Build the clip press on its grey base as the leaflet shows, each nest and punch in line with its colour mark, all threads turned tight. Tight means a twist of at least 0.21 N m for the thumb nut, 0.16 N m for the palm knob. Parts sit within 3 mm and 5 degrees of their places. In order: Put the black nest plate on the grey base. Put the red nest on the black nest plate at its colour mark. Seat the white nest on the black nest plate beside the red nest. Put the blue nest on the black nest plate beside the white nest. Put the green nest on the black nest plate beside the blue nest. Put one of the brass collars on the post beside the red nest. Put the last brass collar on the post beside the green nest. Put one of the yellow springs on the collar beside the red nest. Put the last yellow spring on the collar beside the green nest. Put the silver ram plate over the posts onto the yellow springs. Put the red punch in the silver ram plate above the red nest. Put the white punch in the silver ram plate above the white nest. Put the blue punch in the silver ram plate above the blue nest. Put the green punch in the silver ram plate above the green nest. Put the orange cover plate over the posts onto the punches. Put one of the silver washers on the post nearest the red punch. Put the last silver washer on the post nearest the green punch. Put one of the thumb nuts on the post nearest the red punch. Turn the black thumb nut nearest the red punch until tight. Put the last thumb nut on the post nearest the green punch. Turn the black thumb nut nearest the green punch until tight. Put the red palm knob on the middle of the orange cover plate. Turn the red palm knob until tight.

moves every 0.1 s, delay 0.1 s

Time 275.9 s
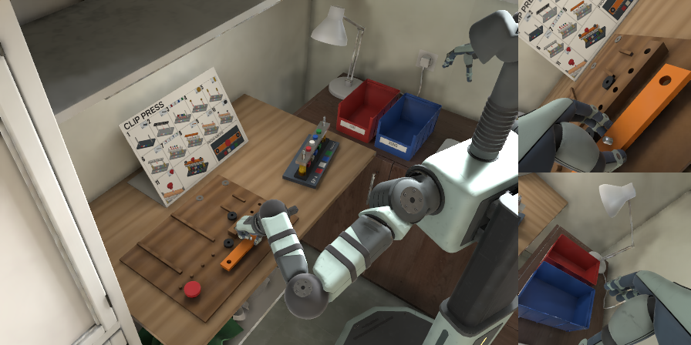C543 R659698571500600500453500588080t513490603i518589604m503590605r489590602e725661517 L495766461501600501580500439026t512479604i520441605m505440605r492465548e523711380

L511465519500499501500e474465524
L516469528
L522473537500498500500
L526476543
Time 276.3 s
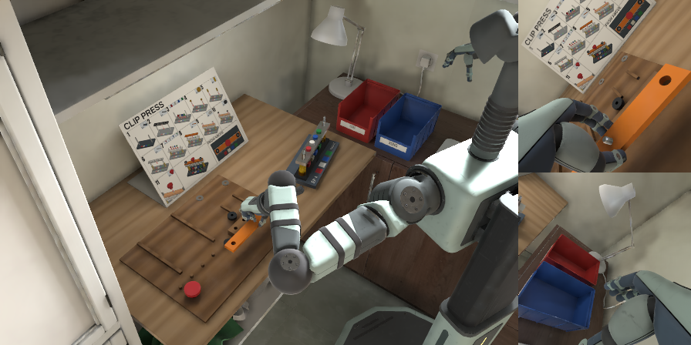C543 R659698571500600500453500588080t513490603i518589604m503590605r489590602e725661517 L499754468500600501580500440026t512479604i520441605m505440605r492465547e514700389

L527477546500497500500e483432572
L528477546500497499500e498427574
L527476545500497500500e514428572
L528478545501497500500e527435570
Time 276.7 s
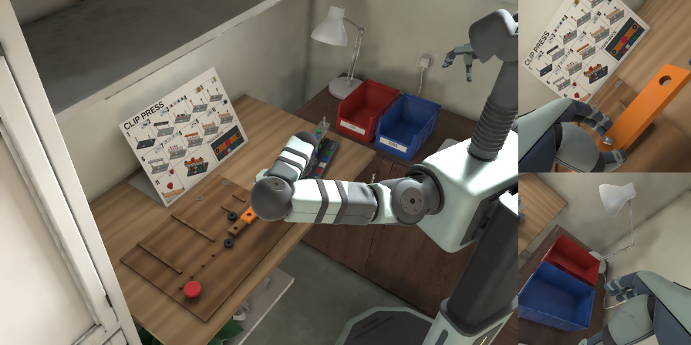C543 R659698571500600500453500588080t513490603i518589604m503590605r489590602e725661517 L510744489501600500583499444026t512479604i520441605m505440605r492465547e509666425

L527478545501497500500e537444564
L527477546500497500500
L527478545500497500500
L527479545
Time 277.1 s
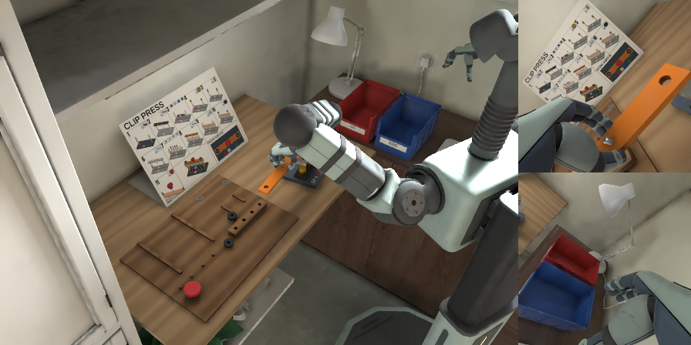C543 R660698571500600500453500588080t513490603i518589604m503590605r489590602e725661517 L520736506501600500585500447026t512479604i520441605m505440605r492465547e521650444

L527479545500498500500
L527479544500497500500
L527478545501497500500e542491536
L526479543501498500500e542494532
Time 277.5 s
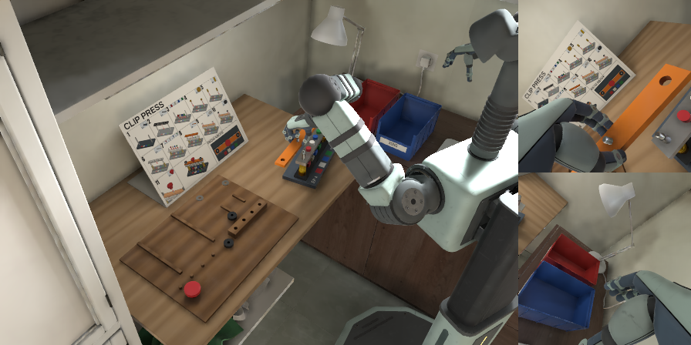C543 R659698571500600500453500588080t513490603i518589604m503590605r489590602e725661517 L533726528501600500587499451026t512479604i520441605m505440605r492465547e540643464

L526479543501498500500
L524483540500498500500
L519491533500498500500
L514501525500498500500
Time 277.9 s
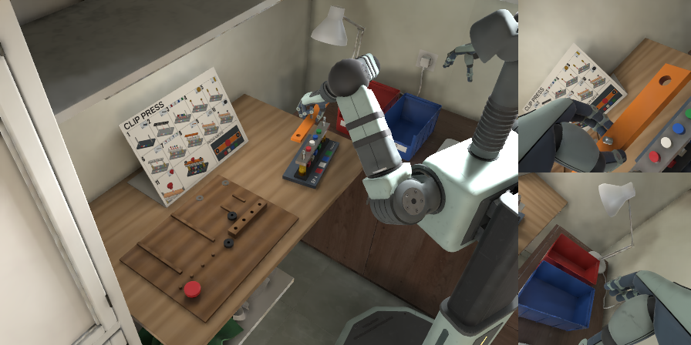C543 R660698571500600500453500588080t513490603i518589604m503590605r489590602e725661517 L544719546500600500589499454026t512479604i520441605m505440605r492465547e556644476

L509512516
L505521508
L501528502
L500531499501500500500
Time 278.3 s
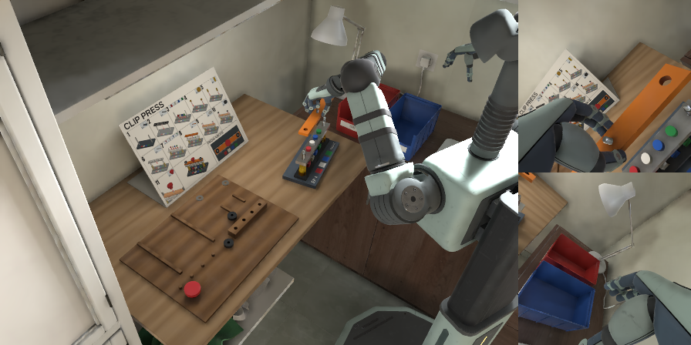C543 R660698571500600500453500588080t513490603i518589604m503590605r489590602e725661517 L547724552500600499589499455026t512479604i520441605m505440605r492465547e559649482

L499528498
L500523498
L500515498
L500509498
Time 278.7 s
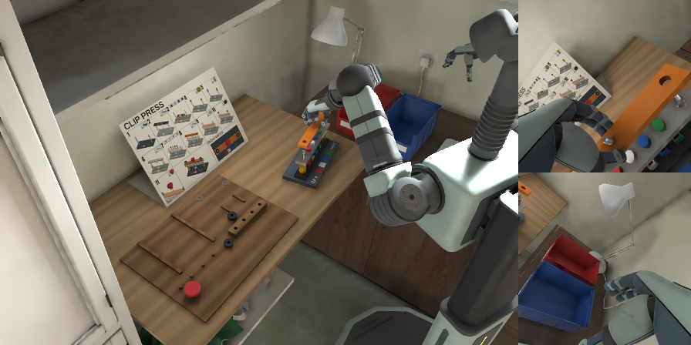C543 R660698571500600500453500588080t513490603i518589604m503590605r489590602e725661517 L547736553500600500590500455026t512479604i520441605m505440605r492465547e558655485

hold
hold
L499499498
hold
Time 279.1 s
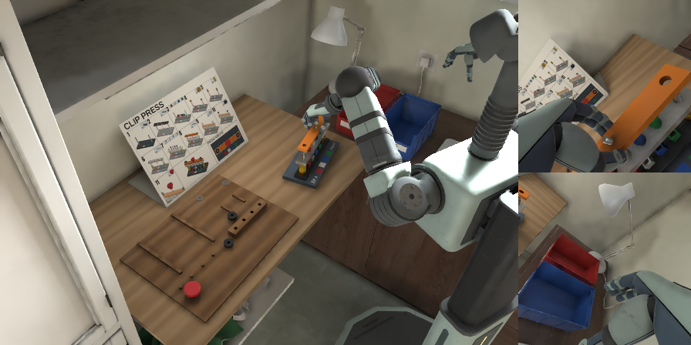C543 R660698571500600500453500588080t513490603i518589604m503590605r489590602e725661517 L547739552500600500590500455026t512479604i520441605m505440605r492465547e558656486

hold
hold
hold
L499499497
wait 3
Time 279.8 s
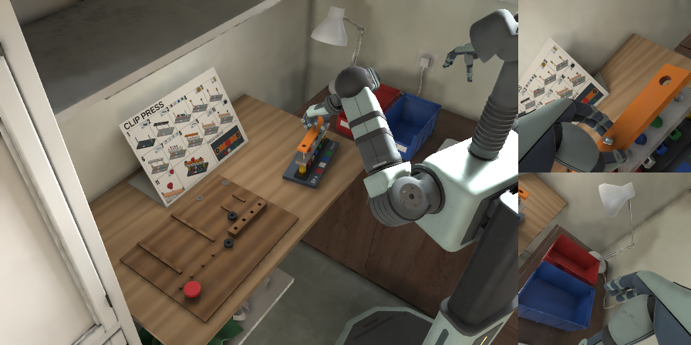C543 R660698571500600500453500588080t513490603i518589604m503590605r489590602e725661517 L547739552500600500590500455026t512479604i520441605m505440605r492465547e557656486

L500499499500499500500
L499499500500498501500
L499501500
L499502500
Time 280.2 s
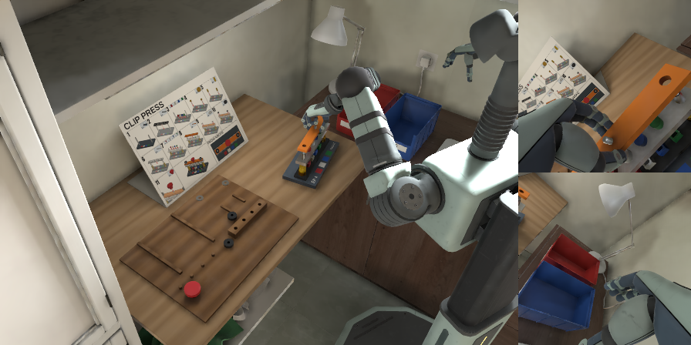C543 R660698571500600500453500588080t513490603i518589604m503590605r489590602e725661517 L547739553500600500590500457026t512479604i520441605m505440605r492465547e559657487

L499502499
L499502498
L500503498
L500503498
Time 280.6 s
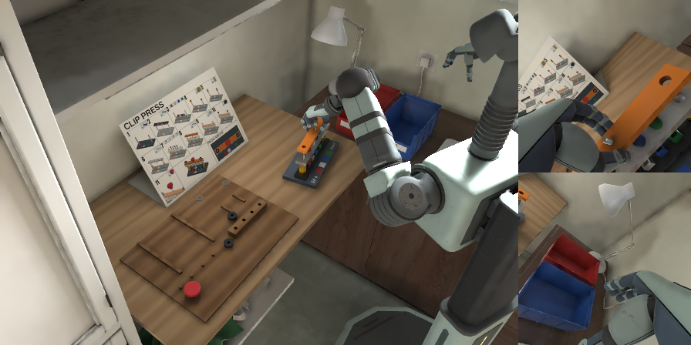C543 R660698571500600500453500588080t513490603i518589604m503590605r489590602e725661517 L547741553500600500590500457026t512479604i520441605m505440605r492465547e558657487

L500503498
L500504498
L499503499
hold
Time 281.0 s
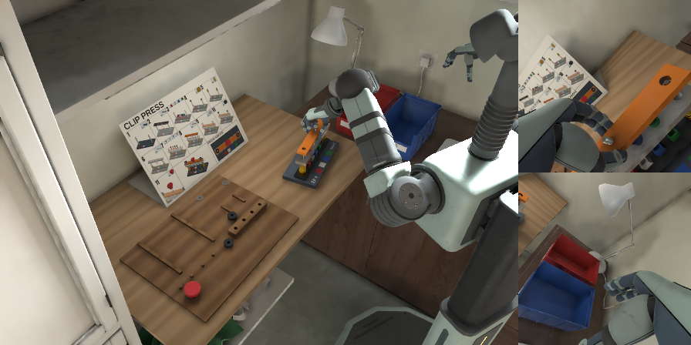C543 R660698571500600500453500588080t513490603i518589604m503590605r489590602e725661517 L547743553499600500590500457026t512479604i520441605m505440605r492465547e558658488

hold
hold
L500500498500500501500
L500502498
L500503498
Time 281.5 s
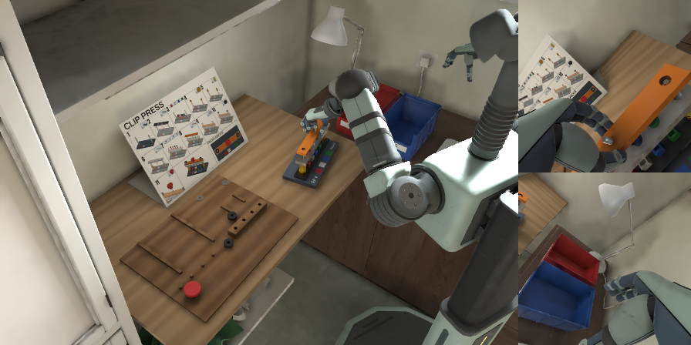C543 R660698571500600500453500588080t513490603i518589604m503590605r489590602e725661517 L547743553499600500590501457026t512479604i520441605m505440605r492465547e559659488

L500503499501500500500i499513497m499514495r500499500
L500503499
L499503498
L499502498
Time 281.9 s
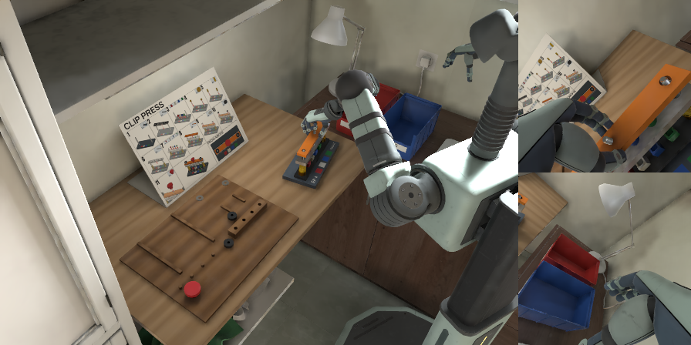C543 R660698571500600500453500588080t513490603i518589604m503590605r489590602e725661517 L547745553498600500590502457026t512479604i520441605m505441605r492464547e559660489

L499501499
hold
L499499499
L499499498
L500500497
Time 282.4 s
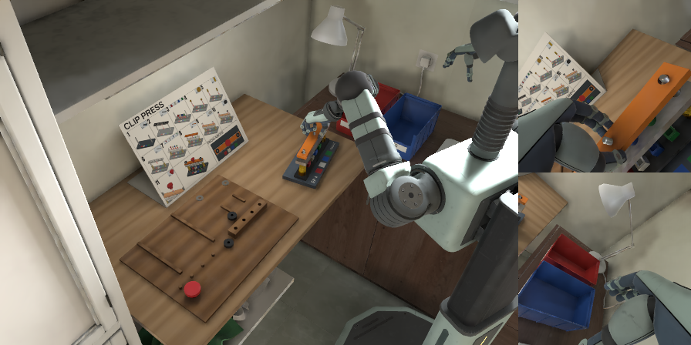C543 R660698571500600500453500588080t513490603i518589604m503590605r489590602e725661517 L547746553499600500590502457026t512480604i520441605m505441605r492464547e559660489

hold
L501499498
hold
L501499499
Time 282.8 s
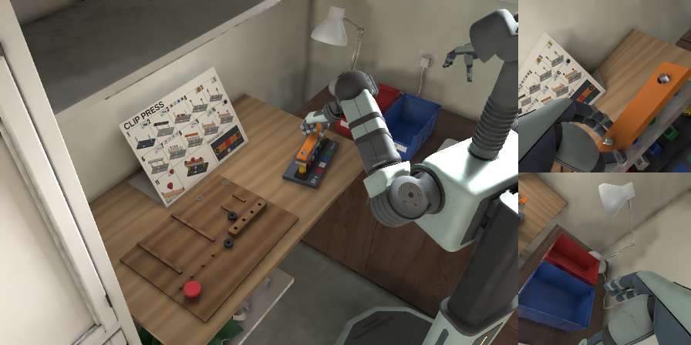C543 R660698571500600500453500588080t513490603i518589604m503590605r489590602e725661517 L547746553499600500590502457026t512480604i520441605m505441605r492464547e559660489

hold
L499499500
L499499500
L499500499
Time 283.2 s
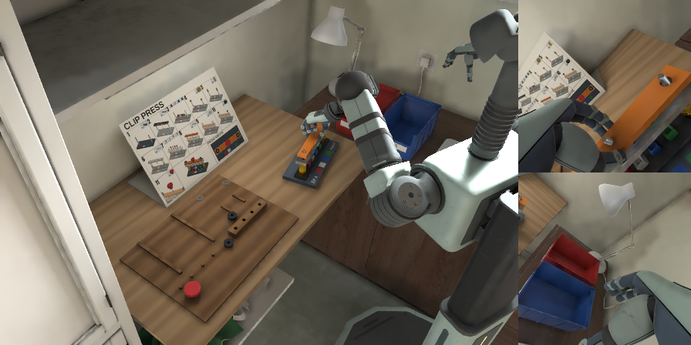C543 R660698571500600500453500588080t513490603i518589604m503590605r489590602e725661517 L547746553499600500590501457026t512480604i520441605m505441605r492464547e559661489

L499500498
hold
hold
hold
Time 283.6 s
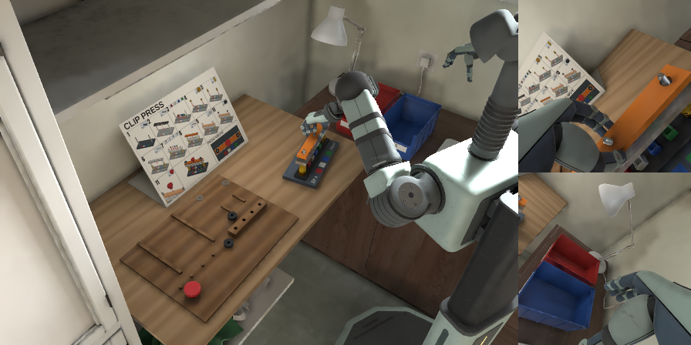C543 R660698571500600500453500588080t513490603i518589604m503590605r489590602e725661517 L547747553499600500590501457026t512480604i520441605m505441605r492464547e559661489

L500499498
L500500498
L500501498
L500502498t502480494i499509497m500510496
Lt500493499i500503499m500503499
Lt500501500i500499500m500499500
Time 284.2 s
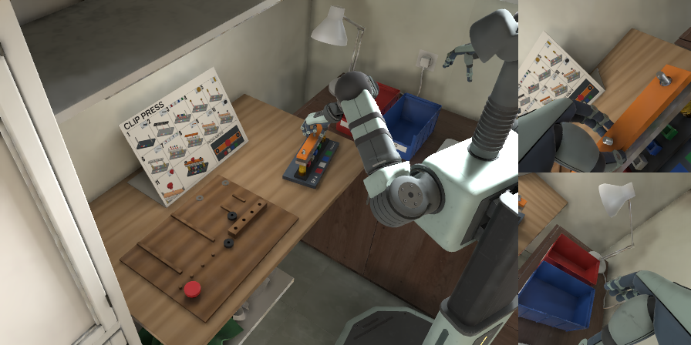C543 R660698571500600500453500588080t513490603i518589604m503590605r489590602e725661517 L547747553498600500590502457026t512480604i520441605m505441605r492464547e559661489

hold
Li500499500m500499500
Lt500500499i500499500
Lt500502500i500497500m500497500
Lt500507500i500494500m500494500r500501502
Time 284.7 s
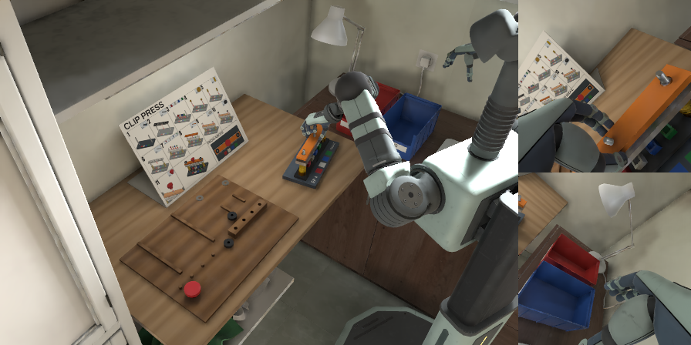C543 R660698571500600500453500588080t513490603i518589604m503590605r489590602e725661517 L547747553498600500590502457031t512482604i520439605m505439606r492464547e559661489

Lt501507500r500502505
Lt501504500i500497500m500497500r500502506
Lr500502505
Lt500499500m500501500r500501504
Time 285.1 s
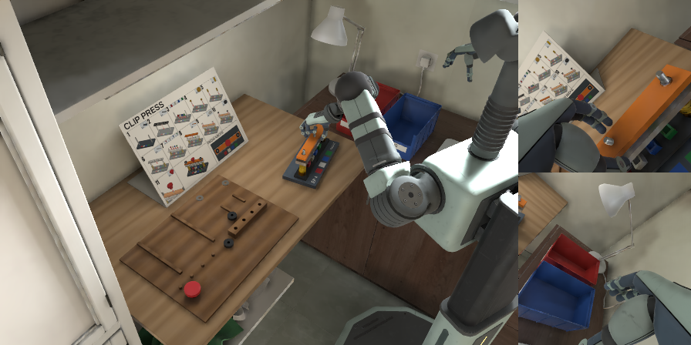C543 R660698571500600500453500588080t513490603i518589604m503590605r489590602e725661517 L547747553498600500590502457042t512488604i520433605m505433606r492466552e559661489

hold
hold
L499493499
L499484499
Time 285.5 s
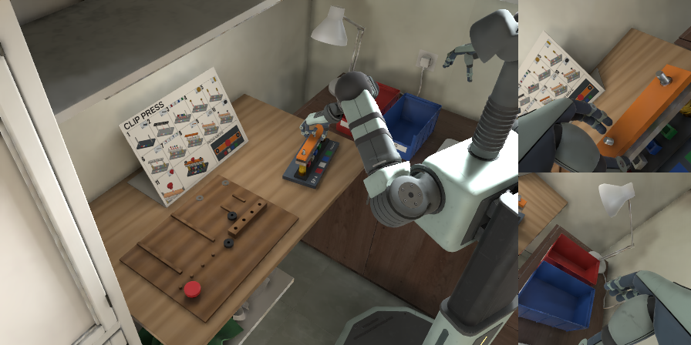C543 R660698571500600500453500588080t513490603i518589604m503590605r489590602e725661517 L547747553498600500590502457041t513487604i520433606m505434606r492467555e559661489

L499472499
L500466498
L500469498
L500478498
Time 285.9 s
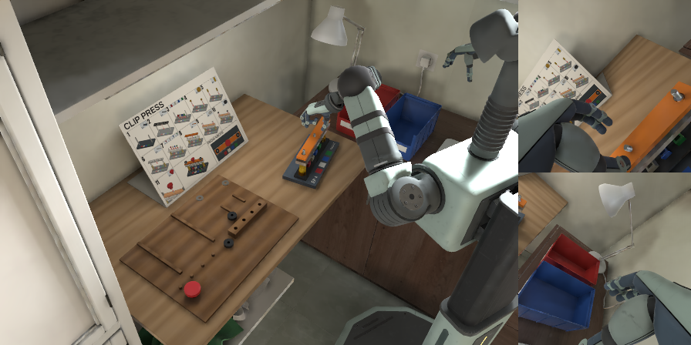C543 R660698571500600500453500588080t513490603i518589604m503590605r489590602e725661517 L547736553499600501590502457041t513487604i520433606m505434606r492467555e559656486

L500489499
hold
hold
hold
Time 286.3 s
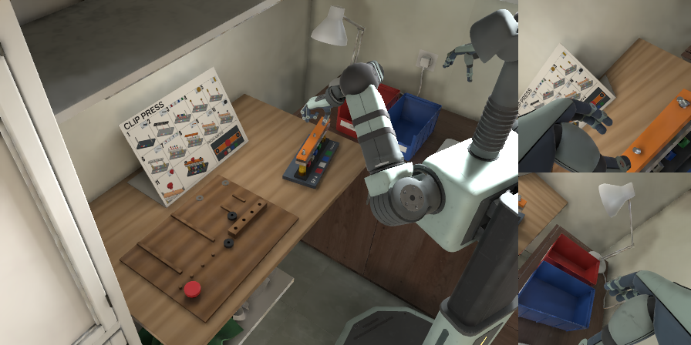C543 R660698571500600500453500588080t513490603i518589604m503590605r489590602e725661517 L547732553499600501590502457041t513487604i520433606m505434606r492467555e560653485

hold
Lt500503501i499497501m500504498
L499499498t500509501i497490501m499517489
Lt500517500i496483500m499524476
Lt500519499i494483498m500523465
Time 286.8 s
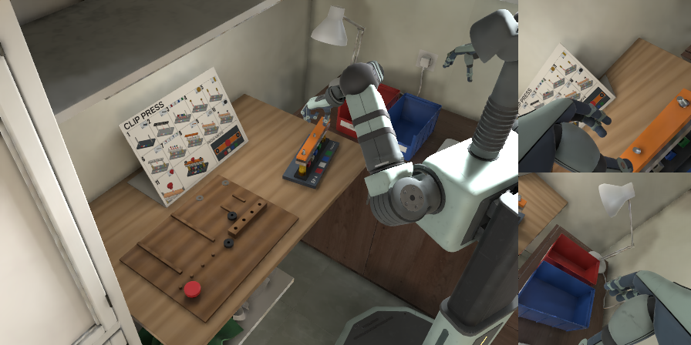C543 R660698571500600500453500588080t513490603i518589604m503590605r489590602e725661517 L547732553499600500590502457044t512493605i519427607m504445599r492467555e560653485

L500499498t500515498i495488497m501513472
Lm500503484
Lm501502494
Lm500501495
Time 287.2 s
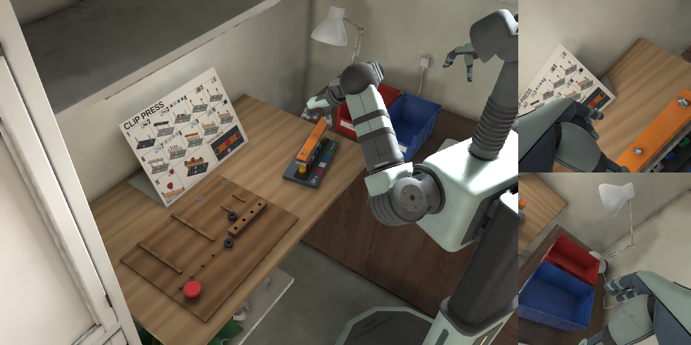C543 R660698571500600500453500588080t513490603i518589604m503590605r489590602e725661517 L547732553499600501590502457060t512510603i513413604m505462566r492467555e560653485

L498500498t501500500i500499500
L493501495500499500500
L486503491t500498501i499502501e488503498
L473506486500498500500t500496501i500499500
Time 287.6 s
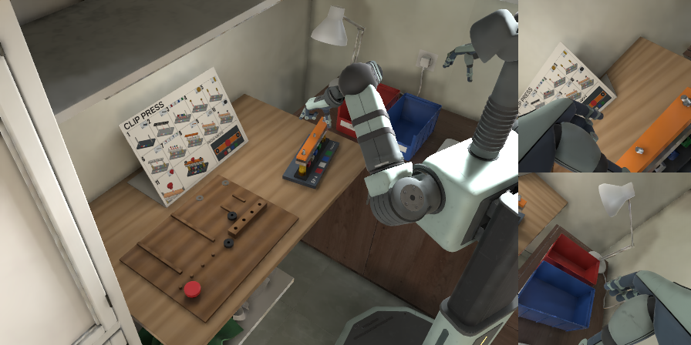C543 R660698571500600500453500588080t513490603i518589604m503590605r489590602e725661517 L545732552498600500591502458060t513510603i513412604m505464562r492467555e559653484

L462509480500497500500t500489503i500506502
L455511476500497499500t500499500i500501500
L453511475500497499500t500498500i500504501
L451511474500496500500t500499498i500504499
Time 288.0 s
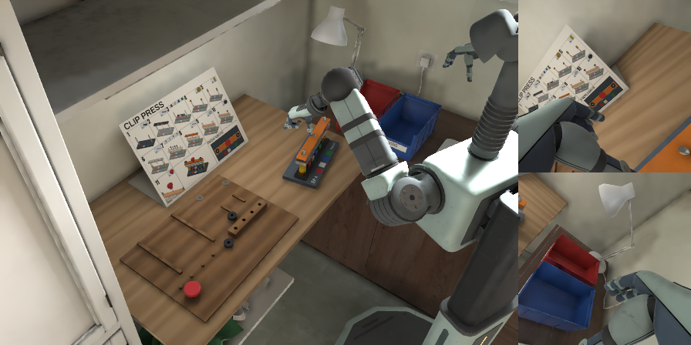C543 R660698571500600500453500588080t513490603i518589604m503590605r489590602e725661517 L529736544499600500592501461051t513504605i513417606m505464562r492467555e548653480

L452511475501496500500t500495496i500504496
L452511475501496500500t500495495i500506492
L452511475500497500500t500495494i500502494
L452512475500497500500t500495494i500503494e473511481
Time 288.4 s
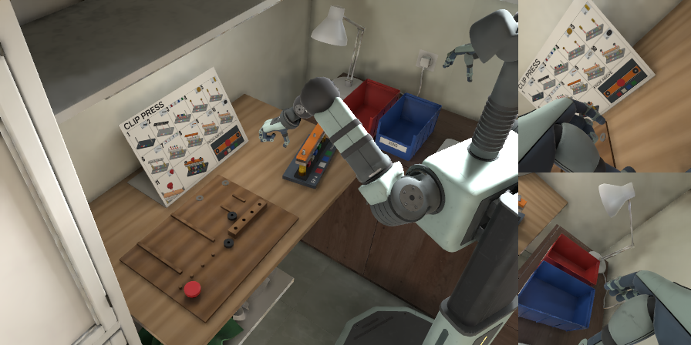C543 R660698571500600500453500588080t513490603i518589604m503590605r489590602e725661517 L509741534499600501594501466042t513499601i513425601m505464562r492467555e536654472

L451512474500496499500t500495493i500504494
L451512474500496499500t500495493i500504494
L452512475500496500500t500495495i500504495
L452512475500496500500t500496497i500504497
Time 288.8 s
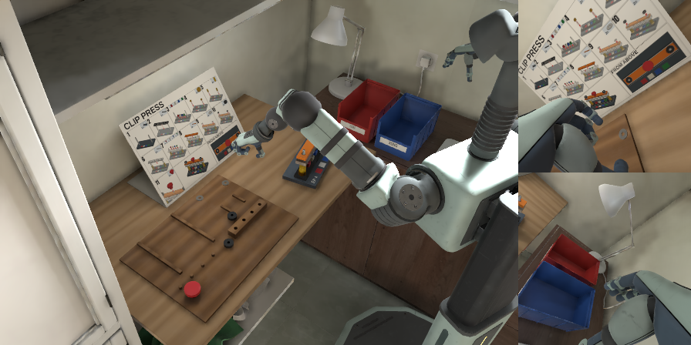C543 R659698571500600500453500588080t513490603i518589604m503590605r489590602e725661517 L486747523500600500596500472032t513492592i513430593m505464562r492467555e523660462

L453511475501497500500t500496499i500503500
L452511474501497500500t500492499i501507499m500500498r500499498
L453512475500496500500t499499500i500502500m500499500r500500501
L456513477500496500500t500497500i500504500m500500501r500500501
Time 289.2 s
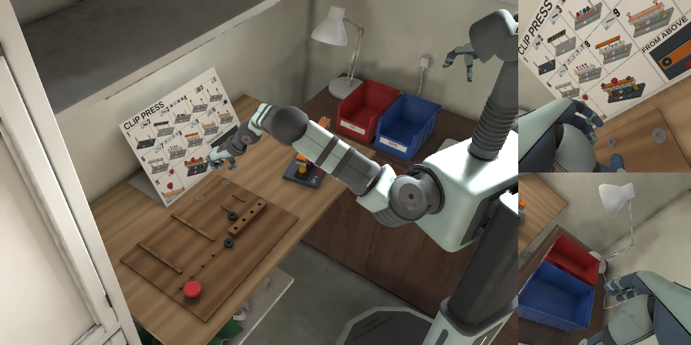C543 R659698571500600500453500588080t513490603i518589604m503590605r489590602e725661517 L469752514501600501597499476024t513486591i513435592m505464561r492466554e518664457

L461516480500497500500i500503499m500500501r500500501
L473520485t501493498i501508497m500500498r500499498
L484525490501499500500t500499500i500501500m501500500r500500501
L494527495t500499499i500502500r500500501
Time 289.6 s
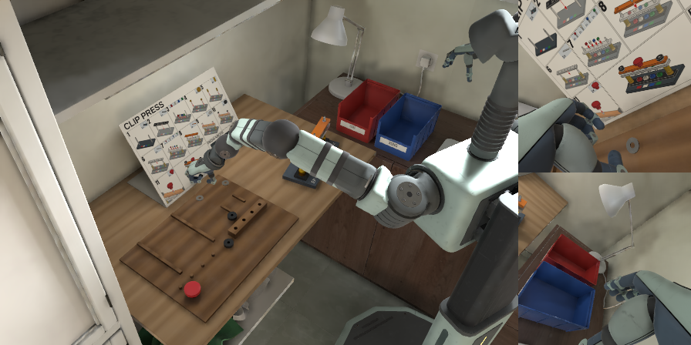C543 R659698571500600500453500588080t513490603i518589604m503590605r489590602e725661517 L454760507501600500598499479018t513482590i514441590m505463561r492466554e514672455

L499527498t500502501i499496502m500500501
L501521500
L501514500
Li500499500
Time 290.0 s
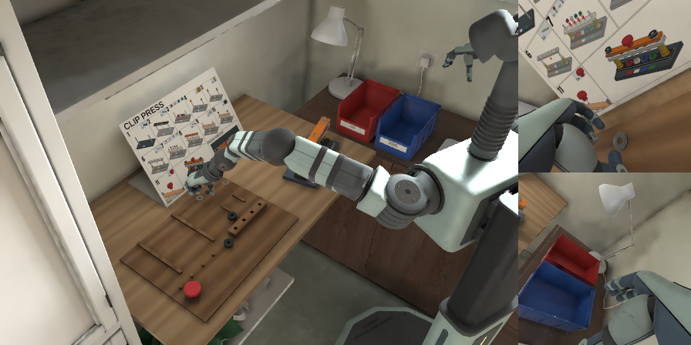C543 R659698571500600500453500588080t513490603i518589604m503590605r489590602e725661517 L453770507501600501598499480020t513484591i513437592m505463562r492466556e513679457

L501501499
hold
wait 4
L501499500
hold
